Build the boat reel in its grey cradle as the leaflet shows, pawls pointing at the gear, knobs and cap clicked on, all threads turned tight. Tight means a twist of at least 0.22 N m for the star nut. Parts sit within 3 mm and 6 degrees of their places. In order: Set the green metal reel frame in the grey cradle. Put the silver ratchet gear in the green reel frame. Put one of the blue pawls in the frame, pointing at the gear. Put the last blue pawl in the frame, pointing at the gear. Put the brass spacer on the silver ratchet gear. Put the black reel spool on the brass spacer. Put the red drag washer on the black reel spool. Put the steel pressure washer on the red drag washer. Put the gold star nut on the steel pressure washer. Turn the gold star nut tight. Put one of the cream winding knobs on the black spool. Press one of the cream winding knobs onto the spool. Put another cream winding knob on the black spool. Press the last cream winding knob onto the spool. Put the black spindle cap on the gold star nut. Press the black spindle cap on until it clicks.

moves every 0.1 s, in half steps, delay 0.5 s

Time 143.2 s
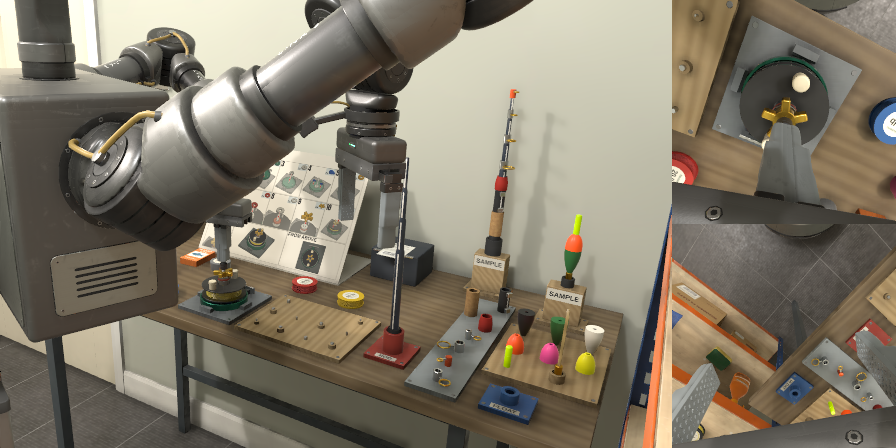C518 R513566438500600499460500592110e530485379 L448618540500600500405500531000e414520581

L498534501
Le507518501
hold
hold
L498514501
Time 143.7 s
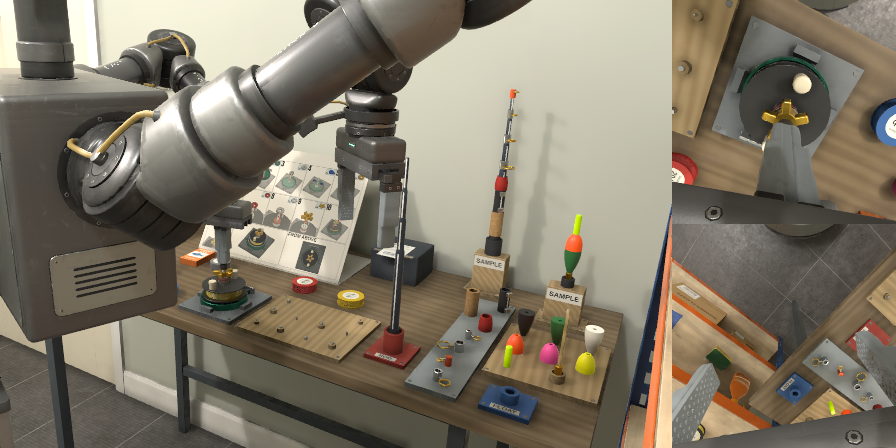C518 R513566438500600500460500592110e530485379 L448620540501600500405500531000e414522582

L496492502
L483464511
L467436522498500501530
L448426534500502500500
L440430541
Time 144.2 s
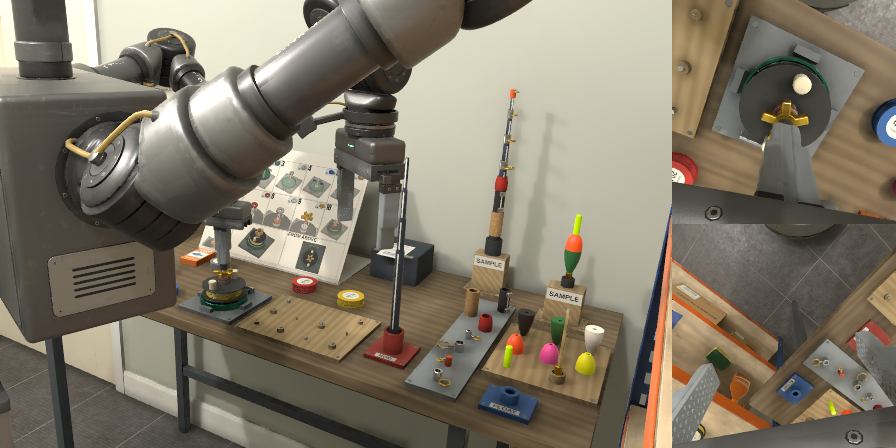C518 R513566438500600500460500592110e530485379 L448620540501600501405500531000e415521581

L445444538e410460509
L460458530
L477476517
hold
hold
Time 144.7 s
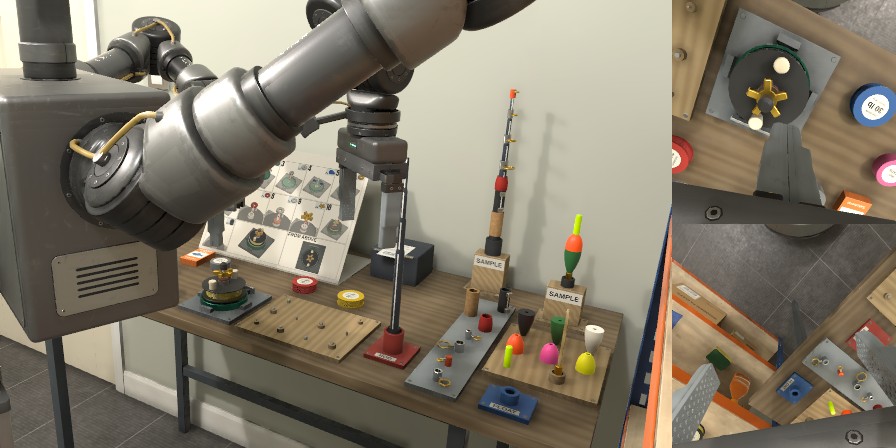C518 R513566438500600500460500592110e530485379 L439606546500600500405500532020e398511584

hold
hold
L498500501
hold
hold
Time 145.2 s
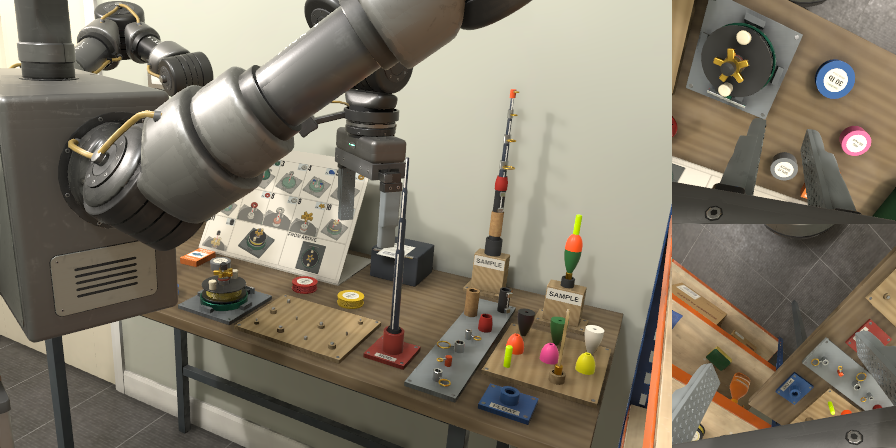C518 R513566438500600499460500592110e530485379 L433600550500600500405500532030e388507585

hold
hold
hold
hold
hold
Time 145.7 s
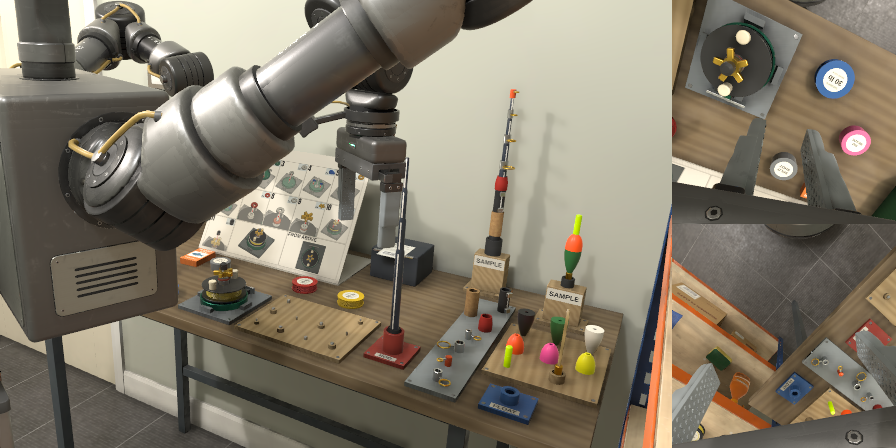C518 R513566438500600499460500592110e530485379 L433600551500600500405500532030e388507585

hold
hold
hold
hold
hold
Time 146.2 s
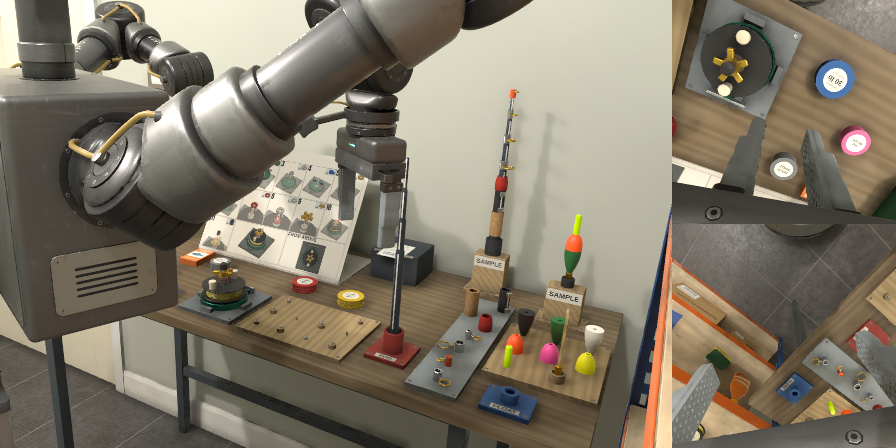C518 R513566438500600499460500592110e530485379 L433600551500600500405500532030e388507585

hold
hold
hold
hold
hold
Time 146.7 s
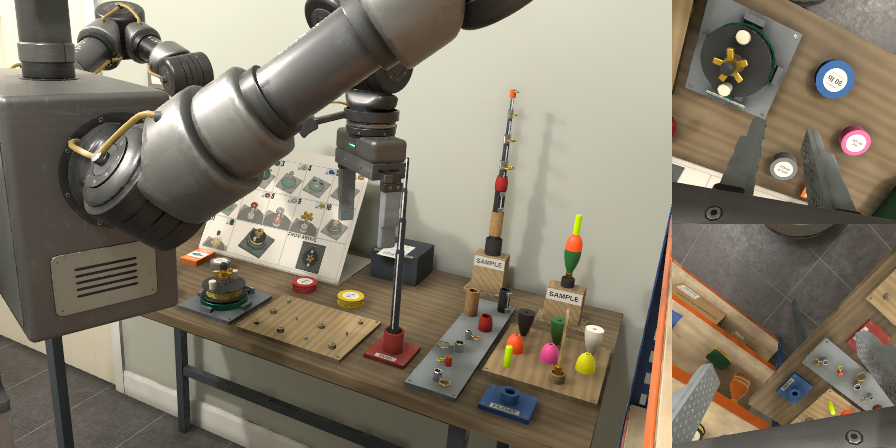C518 R513566438500600499460500592110e530485379 L433600551500600500405500532030e388507585

done
